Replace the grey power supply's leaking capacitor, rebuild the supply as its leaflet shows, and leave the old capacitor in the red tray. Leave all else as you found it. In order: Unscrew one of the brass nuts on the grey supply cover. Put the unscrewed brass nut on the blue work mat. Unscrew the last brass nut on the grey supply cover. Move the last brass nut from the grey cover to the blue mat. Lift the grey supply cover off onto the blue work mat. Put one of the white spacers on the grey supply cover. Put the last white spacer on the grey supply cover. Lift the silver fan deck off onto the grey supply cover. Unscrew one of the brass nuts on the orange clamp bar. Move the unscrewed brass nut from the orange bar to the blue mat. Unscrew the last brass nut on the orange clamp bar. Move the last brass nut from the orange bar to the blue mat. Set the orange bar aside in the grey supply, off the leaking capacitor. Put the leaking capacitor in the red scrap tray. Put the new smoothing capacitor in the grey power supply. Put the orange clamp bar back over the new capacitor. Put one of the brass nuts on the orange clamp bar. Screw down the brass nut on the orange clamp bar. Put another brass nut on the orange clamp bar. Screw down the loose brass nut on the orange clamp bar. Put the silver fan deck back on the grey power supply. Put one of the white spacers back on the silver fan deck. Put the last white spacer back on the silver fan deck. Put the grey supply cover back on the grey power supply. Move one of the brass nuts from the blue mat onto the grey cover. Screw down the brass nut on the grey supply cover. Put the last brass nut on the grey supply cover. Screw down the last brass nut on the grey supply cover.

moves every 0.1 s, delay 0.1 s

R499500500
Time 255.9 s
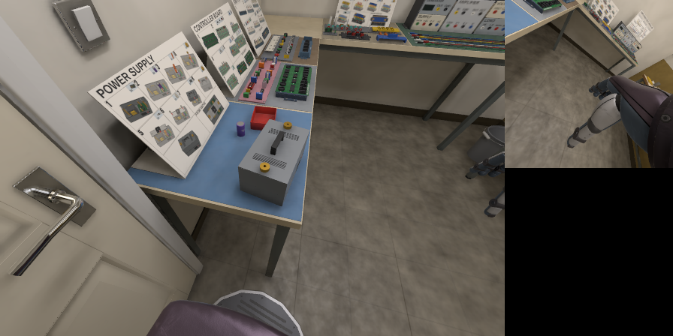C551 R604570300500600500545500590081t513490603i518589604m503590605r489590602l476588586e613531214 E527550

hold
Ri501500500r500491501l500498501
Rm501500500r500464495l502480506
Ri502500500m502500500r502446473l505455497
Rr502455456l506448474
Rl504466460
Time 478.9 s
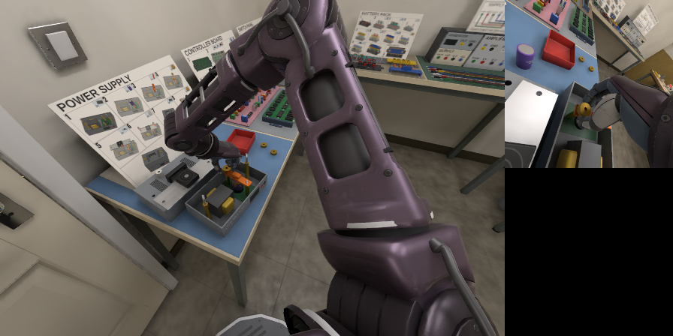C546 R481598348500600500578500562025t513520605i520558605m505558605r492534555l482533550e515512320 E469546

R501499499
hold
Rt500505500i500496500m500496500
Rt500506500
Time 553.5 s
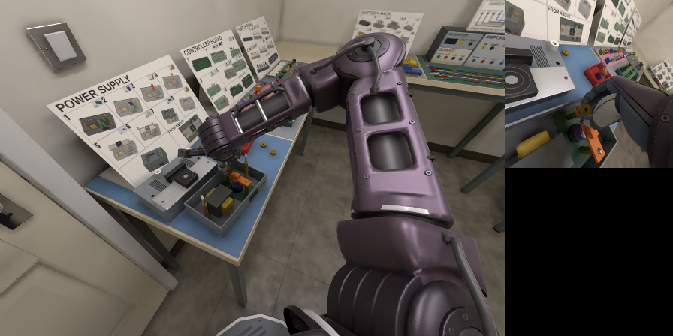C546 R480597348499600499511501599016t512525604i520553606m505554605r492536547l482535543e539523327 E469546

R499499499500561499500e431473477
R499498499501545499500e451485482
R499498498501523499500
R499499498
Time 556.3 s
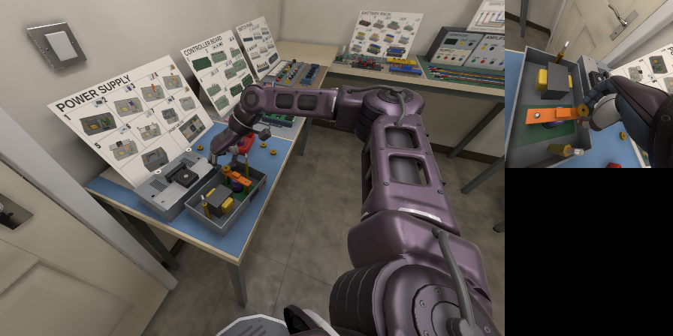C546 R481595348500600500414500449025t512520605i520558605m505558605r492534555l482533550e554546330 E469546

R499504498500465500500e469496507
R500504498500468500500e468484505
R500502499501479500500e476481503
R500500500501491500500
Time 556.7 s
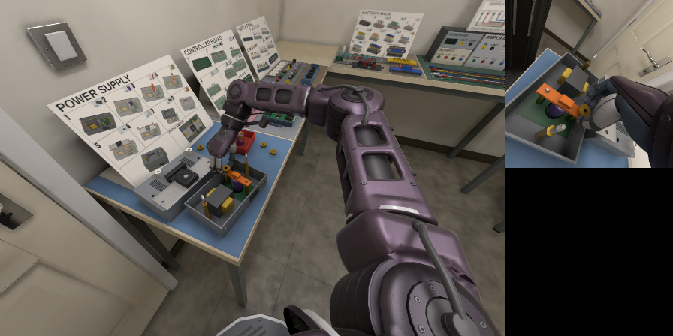C546 R480597348500600499446499416025t512520605i520558605m505558605r492534555l482533550e542542332 E469546

hold
hold
hold
Rt500506500i500496500m501495500
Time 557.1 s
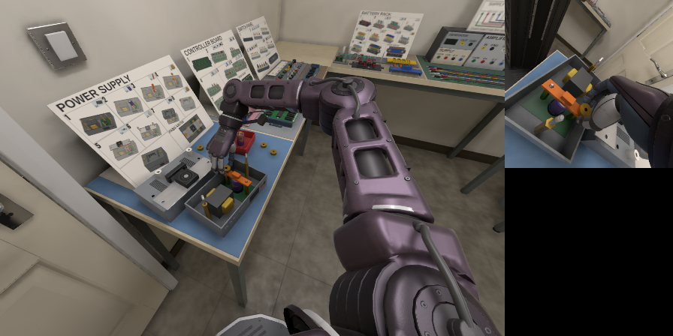C546 R481597348500600500449499414025t512520605i520558605m505558605r492534555l482533550e542542332 E469546

hold
R499500498500501500500t500506500i500496500m500495500
R499500498500502500500t500500499m499500500
Rt501507498m500497499
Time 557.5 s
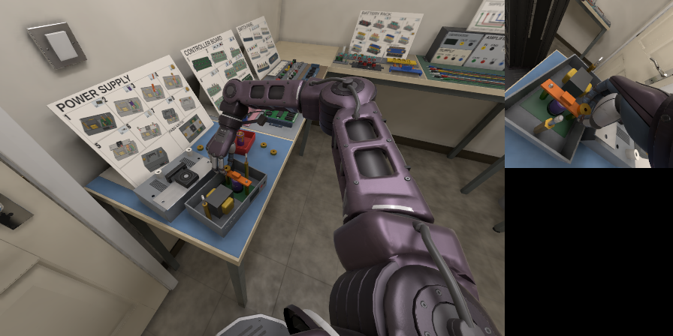C546 R480597348500600500448499414020t512522605i520555605m505554606r492534555l482533550e542542332 E469546

R500499499501504499500t501513496i500496499m500495498r500500498l501501498
R500499499501513499500t502518495i499495498m500493497
R500499499500526500500i499494498r500500497
R500499498500541500500l500500498e535493491
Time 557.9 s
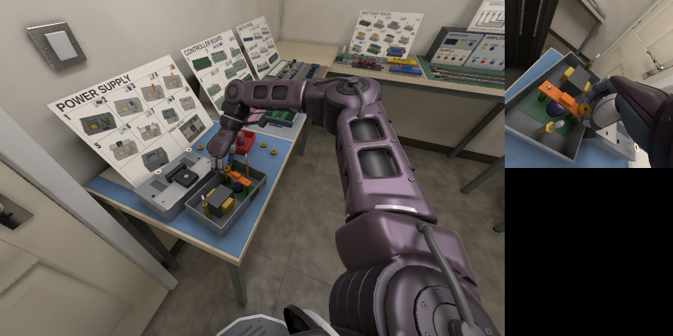C546 R481597348501600500434500425017t512524604i520555605m505554605r492534553l482534548e547541331 E469546

R500499498500552500500r500500498
R500499498501557500500t502515495r500500498l500500498e537482485
R499499499501556501500r500500498l500500498
R499499498500549501500e513468487
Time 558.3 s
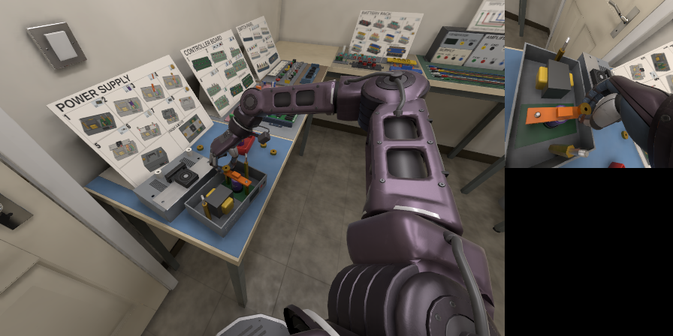C546 R480597348501600501401501488017t511525604i520555605m505554605r492534551l482534546e560535326 E469546

R499499498500539501500t503515496r500500498l500501498
R499499498500533500500e493466491
R499499498500531500500e494479494
R499499497499533500500r500501498l500501499e499497499
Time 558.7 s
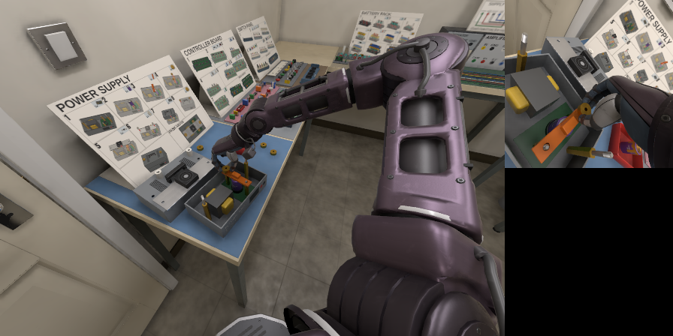C546 R481597348500600500405500531017t511525604i520555605m505554605r492534549l482534544e559525323 E469546

R499500498500536500500e504514504
R499499499501539500500e501520507
R499499500501545500500t505514496m500491497r500501499
R499499500500553499500
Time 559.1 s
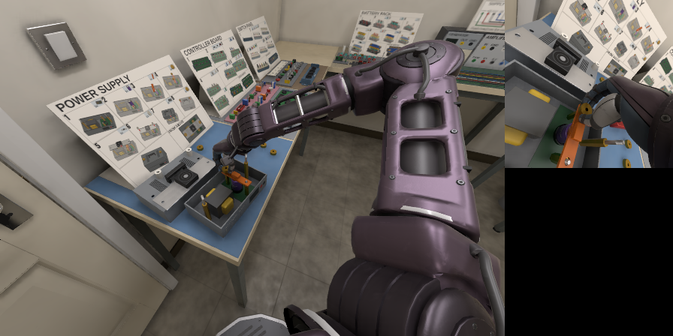C546 R480597348500600499437500577017t511525604i520554605m505555605r492535547l482535543e558528325 E469546

R499499500500559499500e456493511
R499499500501561499500e445484507
R499499499501562499500e433472499
R499499499501562498500e427465489
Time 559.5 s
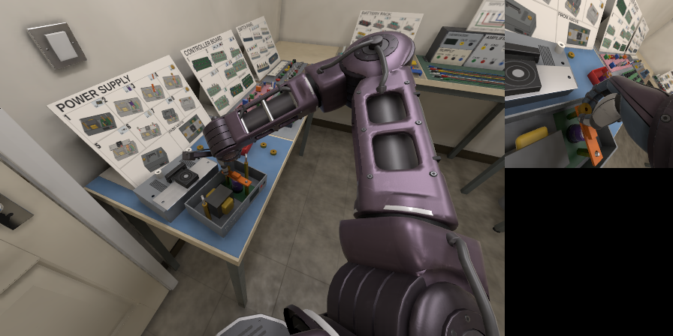C546 R480597348499600499512501599017t512525605i520554605m505555605r492535547l482535543e538522327 E469546

R499499499500561498500e427466481
R500499499500561499500e433477479
R499499499501545499500e455489485
R499499499501522499500
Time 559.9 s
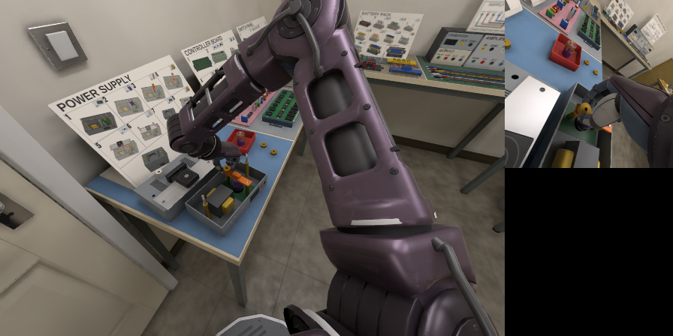C546 R481598348500600500577500563017t513525605i520555605m505555605r492535547l482535543e515512320 E469546

hold
hold
R500499499500498500500t502509497i499496499m500495498
R500498499500492500500t500502500i500499500m500499500
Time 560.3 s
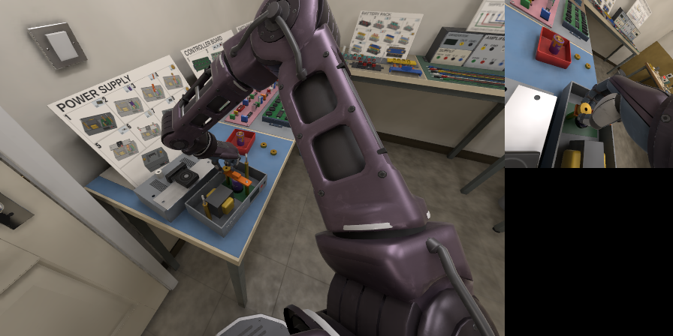C546 R481598348500600500580500560017t513525605i520555605m505554605r492535547l482535543e513512320 E469546

R500495499500472500500t500499500i500502500m500502500
R499492499500452500500t500497500i500504500m500504500
R500493498500439500500e554499507
R500497497499436500500i500501500e575524518
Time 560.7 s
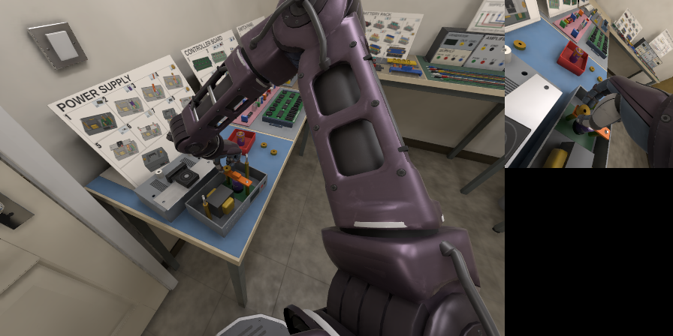C546 R481596348500600500537500593023t513522605i520558605m505558605r492535547l482535543e525509321 E469546

R499499498500435501500t500498500r500500503l501498502e586547520
R500499500500436501500t500499500r500499503l500499502e585560513
R500499500501437501500r500499506l500498504e574557502
R501499500501440501500i500501500
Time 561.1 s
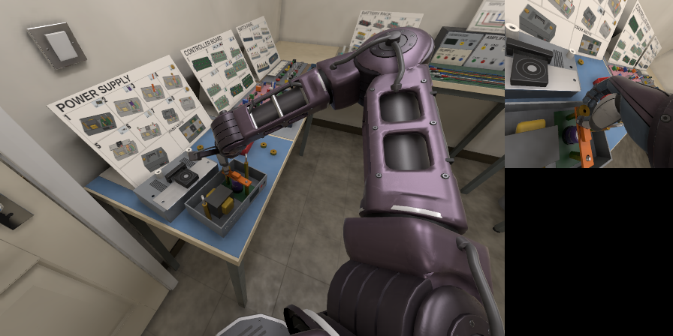C546 R480595348501600499452501588025t513520605i520557605m505559605r492534550l482534545e555529326 E469546

R501500500501444501500
R500499500500451501500r500499502l501500501
R499499501500456501500r500500502l501500501e510515499
R498499501500455501500l500500501e504527504
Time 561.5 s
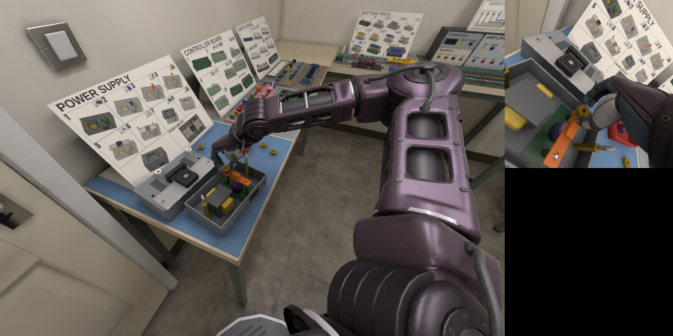C546 R480595348501600500407501536025t513520605i520558605m505559605r492534554l482533548e565535324 E469546

R500500500500454500500r500500501l500500501
R500501499500451500500l500500502
R499501499500445500500
R498501498500442501500
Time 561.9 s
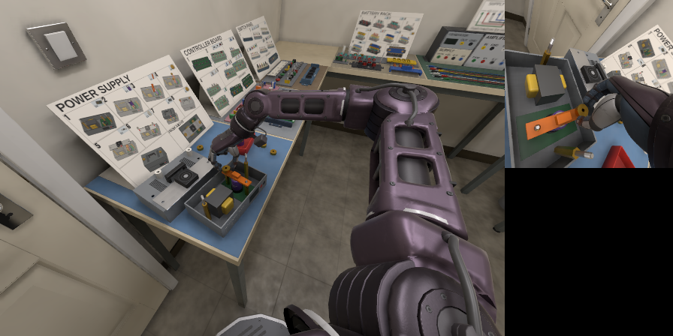C546 R481595348501600500404501472026t513520605i520558605m505559605r492534555l482533550e560544328 E469546

R498502498500450501500
R499504498500460501500e468503509
R500504498501466500500e471494506
R500503498501471500500e471483504
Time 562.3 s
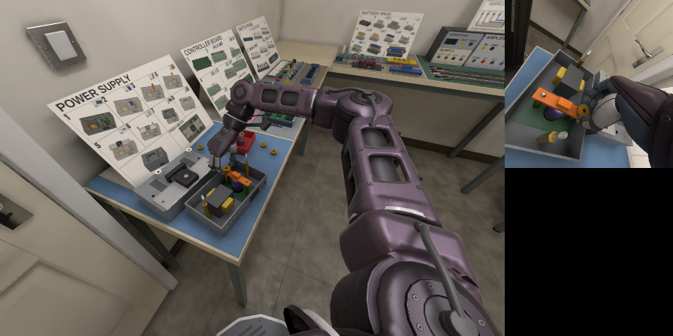C546 R480597348500600499433499426026t513520605i520558605m505559605r492534555l482533550e550546331 E469546

R500501499501483499500
R500500500
R500500499500499500500
R500500499
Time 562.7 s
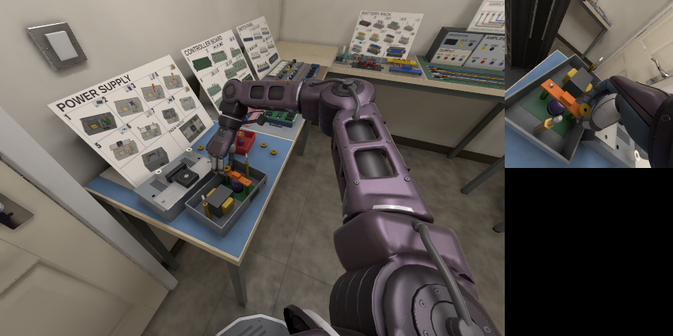C546 R481597348500600500450500414026t513520605i520558605m505559605r492534555l482533550e542542332 E469546

hold
Rt500503500i500499501m500497500
Rt500506500i500496500m500494500
R500499498500501500500i500495500
R500499498500502500500t500501500i500494500m500494500
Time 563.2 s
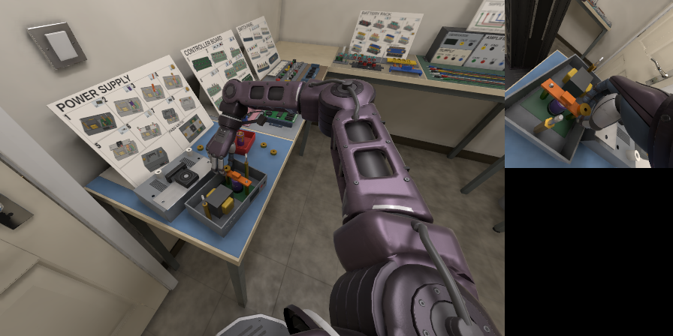C546 R480597348500600500450500414020t513523605i520556605m505555606r492534555l482533550e542543332 E469546

Rt500500499i500495500m500499499
R500500499500502500500t500505499i500499500m500498499
Rt501511497i499498499m500496498r500500499l500500499
R500499499500510500500t501516496i499496498m500494498r500500497l500500498e508494498
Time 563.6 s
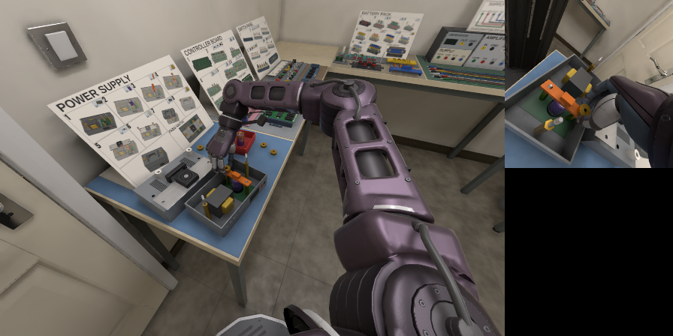C546 R480597348500600500448500415019t513522605i520553606m505554605r492534555l482533550e543543332 E469546

R499499499501521500500t501513497l501500498
R500499499501537499500l501500498
R500499498500550500500m499494498r500500498l501501498
R500499499500557500500t502512497r500500498e540485485
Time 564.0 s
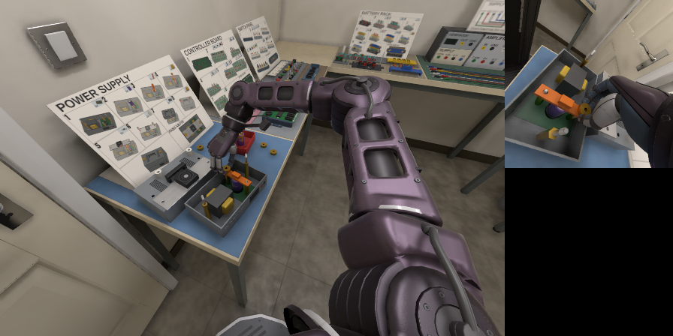C546 R481598348501600500422501438017t512524605i520554605m506554606r492534553l483533548e553540329 E469546

R500499499500557500500t502513496i499494498m499493497r500500498l500500498
R499499499500551500500t503514496i499493498m500492497r500500498l500500498e515470487
R498499498500541501500t502515496r500500498
R499499498500534501500r500500498l500500498
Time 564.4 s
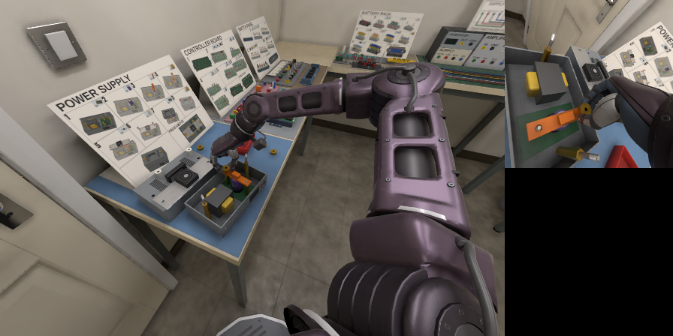C546 R481597348501600500400501499017t512525605i520554605m505554605r492534550l482533546e560532325 E469546

R499499498500532500500t502515495r500501498l500501498e493474493
R499499498500533500500e497490497
R499500498500535500500e503510503
R499499499500538500500e503520507
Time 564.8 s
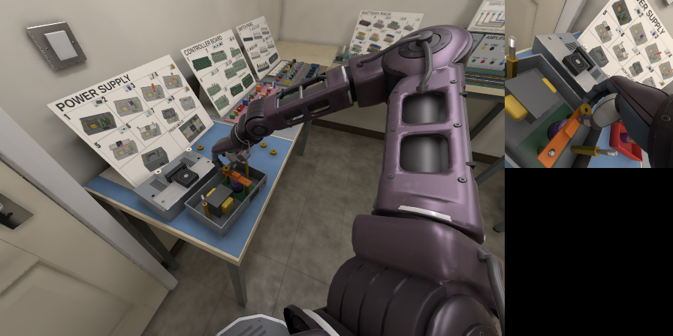C546 R481597348501600500410501543016t511525604i520553605m506554606r492534548l482534543e559523322 E469546

R499499500500543500500t505515496m499491496r499501499
R499499499500551500500
R499499499501558500500e461495510
R499499499501561500500e450490509
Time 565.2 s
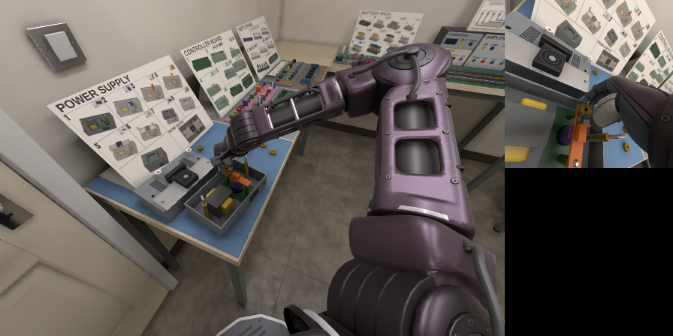C546 R480598348500600499456501590016t512525605i520554605m505554605r491535547l482535543e552527326 E469546

R499499499500562499500e437476502
R499499499500561499500e429466492
R499499499500561498500e426464483
R499499499500562498500e429472478
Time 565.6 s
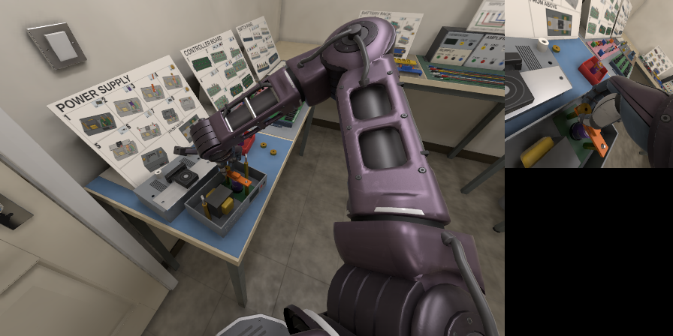C546 R481598348499600499536501593016t513525605i520554605m505554605r491535547l482535543e526516324 E469546

R499498499500551499500e448486482
R499498499501530500500
R499499498
hold
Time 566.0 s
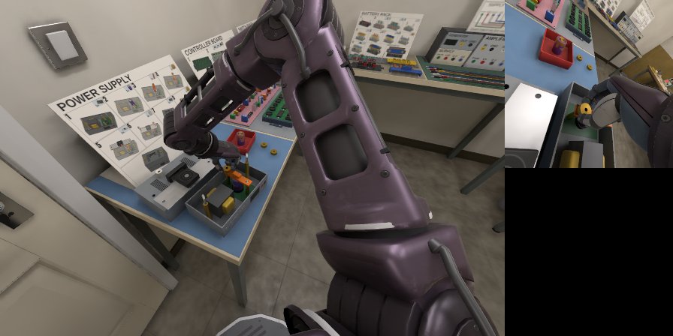C546 R481597348499600501580500560016t513524605i520553605m505553605r491535547l482535543e513512320 E469546

R499499498499500499500
hold
hold
R499499499500498500500t502512496i499494498m500494498r500501500
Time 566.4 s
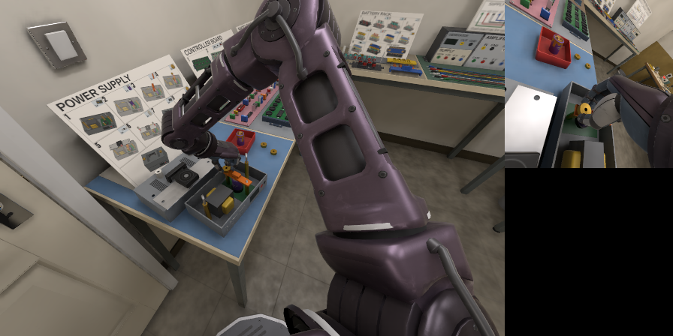C546 R481597348500600500580500559016t513525605i520554605m505553605r491535547l482535543e513512320 E469546

R499498499500492500500t501505499i499498499m500498499
R499495499500472500500t500499500i500501500m500501500r500499500
R500492499500452500500t500497500i500503500m500503500r500499500
R500493498500439500500t500496500i500504500m500504500e555498508
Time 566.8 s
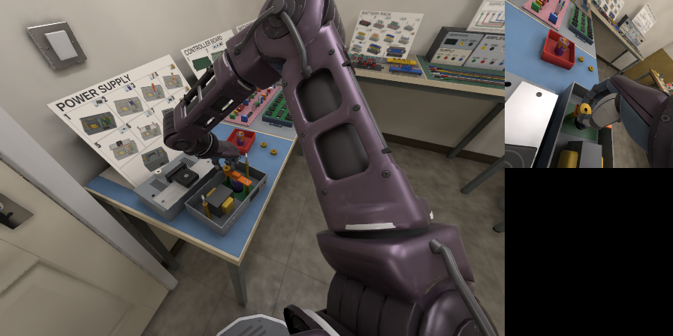C546 R481597348500600500564500577019t513523605i520555605m505555606r492535547l482535543e519509319 E469546

R500497497500436500500i500503500e575524518
R499499498500435501500t500498500r500500501l500499502e587547520
R500499500500436501500r500499505l500499504e585558512
R500499500500437501500t499500500l500499504e575555502
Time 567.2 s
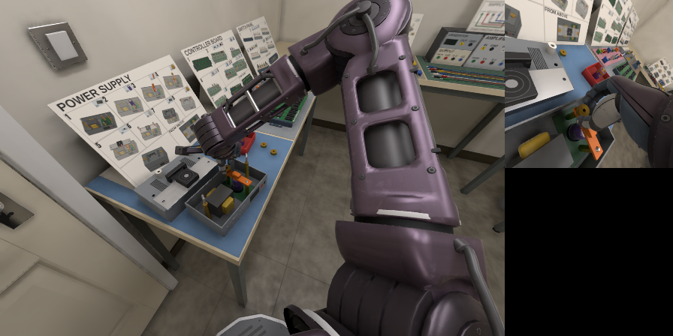C546 R480595348500600499482501598026t513520605i520558605m505558605r492535548l482534544e549523326 E469546

R501500500501440501500m501500500
R501500500500445501500r500500502
R500500500500451500500r500500502l500500501
R499499500500455501500l500500501e511516499
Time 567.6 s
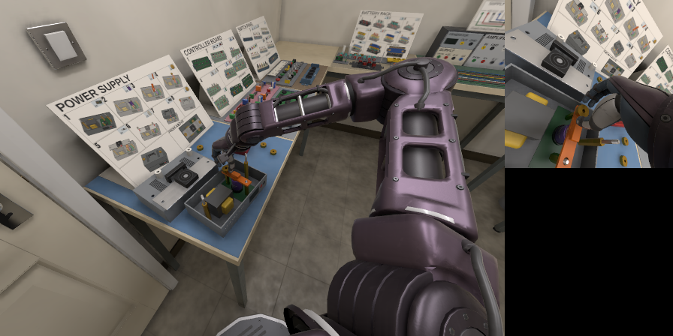C546 R480595348501600500422501562026t513520605i520558605m505558605r492534552l482533547e562532324 E469546

R499499500500455501500r500500502l500500501e505529504
R500500500500455501500r500500502l500500501
R500501500500452500500l500500501
R499501499501445500500
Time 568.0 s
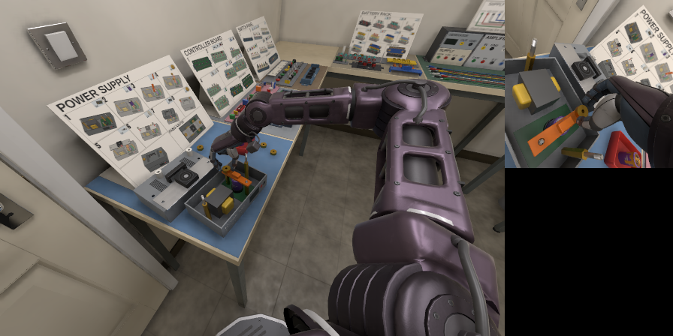C546 R480595348500600500400500499026t512520605i520558605m506558605r492534555l482533548e563542326 E469546

R498501498500442500500l501500501
R498502498500451501500
R499503498500461501500e469504509
R500504498500466500500e470494506
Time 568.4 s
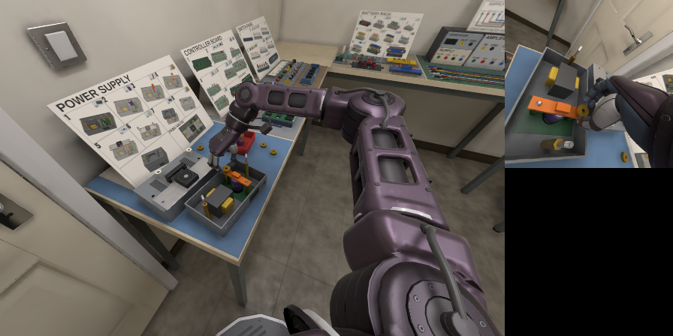C546 R480596348500600500424500434026t512520605i520558605m506558605r492534555l482533549e550547331 E469546

R500503498500471500500e470482504
R499501499501483500500
R500500500
hold
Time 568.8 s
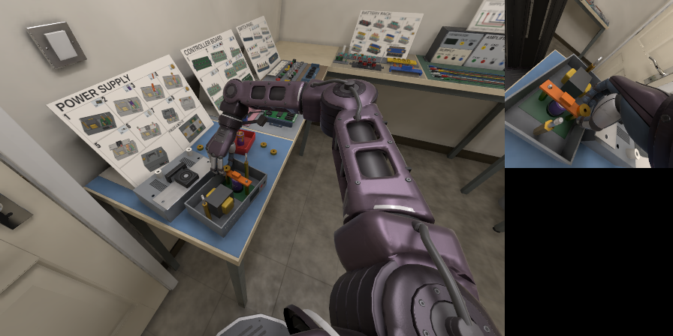C546 R480597348500600500449500414026t512520605i520558605m506558605r492534555l482533550e542542332 E469546

hold
Rt500504500i500498500m500497500
R499500498500501500500t500507500i500496500m500494500
Ri500495500
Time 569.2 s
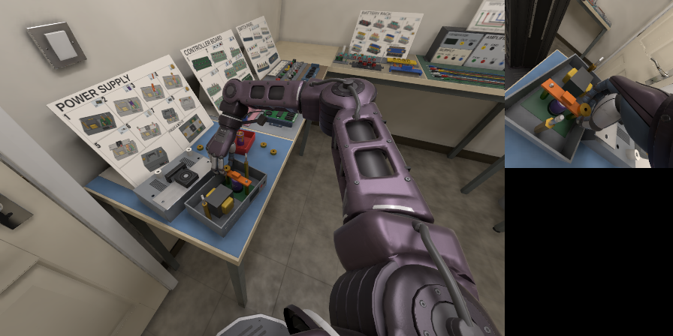C546 R480597348500600500449500414023t512522605i520557605m506557606r492534555l482533550e542542332 E469546

R500499499500502500500t500501499i500495500m500494499
Rt500504499i499500500m500498499
R500500499500504499500t501510497i499498499m499496498r500500499
R500500499500513500500t502516496i499496498m499494497r500500497l500500498
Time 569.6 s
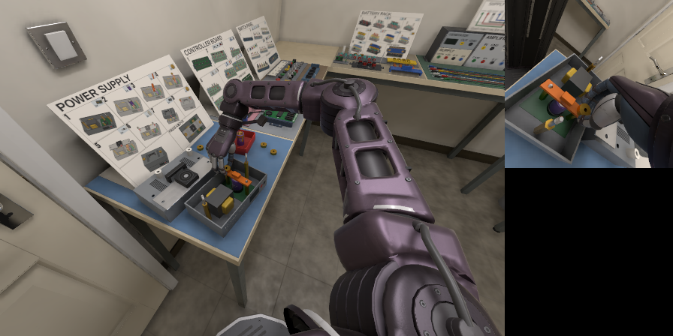C546 R480597348500600500447500415019t512522605i520555606m506554606r492534555l482533550e543542332 E469546

R500499499500525500500t502518495i499493498m499492497e522493495
R500499498501541500500
R500499498501553500500t502516495r500500498l501500498
R500499498500557500500r500500498e538484485
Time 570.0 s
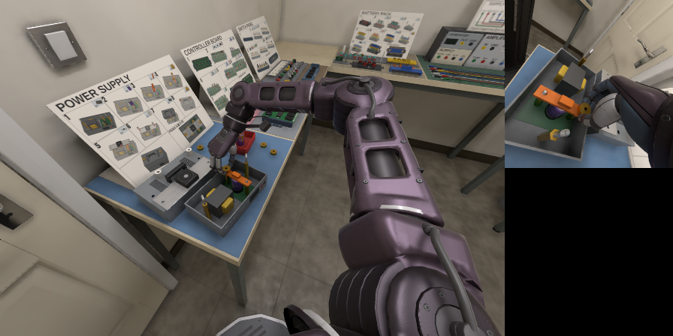C546 R481598348501600501418501443017t511525605i520555605m505553605r492534553l482533548e555539329 E469546

R499499498500556500500i499493498r500500498l501500498
R498499498500548501500e513469487
R498499498500540501500t504515496r500500498l500500498
R499499498500534500500e493468492
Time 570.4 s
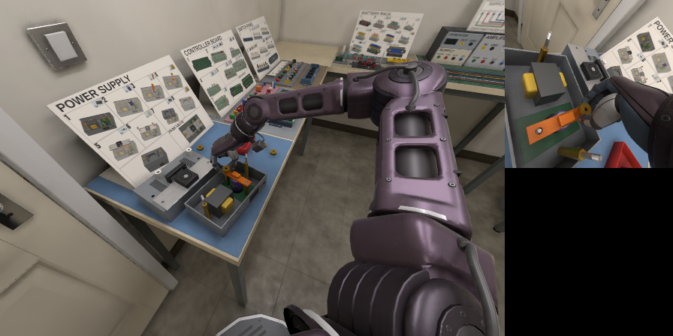C546 R480598348500600500401500510016t510525604i520554605m505553605r492534551l483533546e560528324 E469546

R499499498500533500500e494480495
R499499497500535500500r500501498l500501499e501499499
R499499498500537500500e504516504
R499499499501541500500e500523508
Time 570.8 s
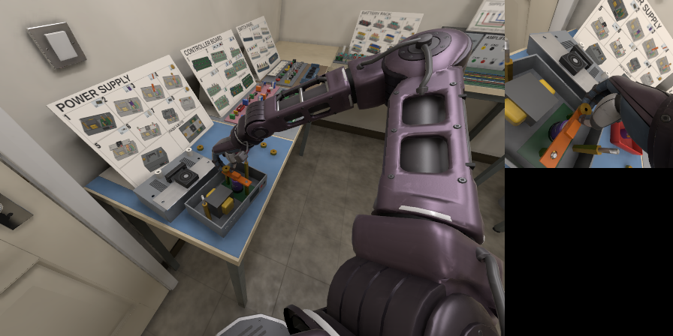C546 R481598348500600499416501554016t510525605i520554605m504554606r492534549l482534544e560526323 E469546

R499499499501548499500e488526513
R498499499501555499500
R498499499501559499500t506515496r499501499l500501499e452491511
R498499498501561499500e437469504
